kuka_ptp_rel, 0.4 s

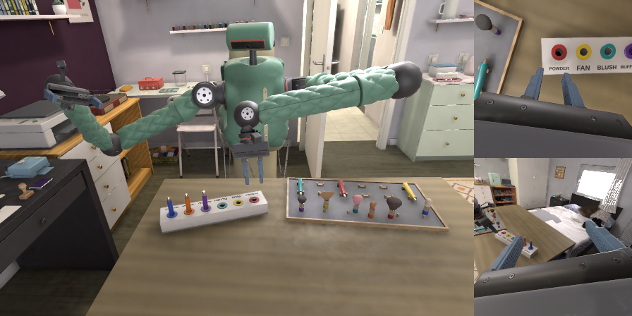R joints 18 64 25 113 110 -57 137, 665 -548 351, 74 67 -7, 64 -67 37, 110. L joints 107 26 -100 115 -101 84 89, 706 -38 82, 40 6 -91, 0 -100 -6, 33. Torso joints 452. Base. Camera 1467 -62 555, -89 -3 -46, -1 100 -5

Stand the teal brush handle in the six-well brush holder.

R: PTP_REL {A1 -0.03, A2 -0.04, A3 0.05, A4 -0.05, A5 0.03, A6 -0.04, A7 -0.05}
L: PTP_REL {A1 -1.82, A2 6.08, A3 2.60, A4 -1.96, A5 14.65, A6 2.91, A7 -12.74}
